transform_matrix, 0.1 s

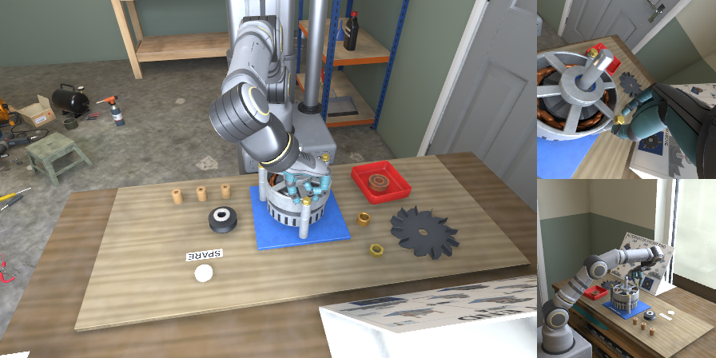R 533 -9 130, 0 0 -100, 0 100 0, 12, tips 13 22 105, 12 57 105, 6 37 62. Base. Camera 913 -127 527, -74 10 -67, 14 99 -1
matrix: -1.000 0.000 -0.005 0.533 0.000 1.000 0.000 -0.009 0.005 0.000 -1.000 0.130; gripper: 0.012; thumb: 0.013 0.022 0.105; index: 0.012 0.057 0.105; middle: 0.006 0.037 0.062
base: 0.000 0.000 0.000

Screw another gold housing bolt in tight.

matrix: -0.997 -0.074 -0.004 0.534 -0.074 0.997 -0.001 -0.008 0.004 -0.001 -1.000 0.129; gripper: 0.007; thumb: 0.013 0.027 0.105; index: 0.012 0.054 0.106; middle: 0.006 0.036 0.061
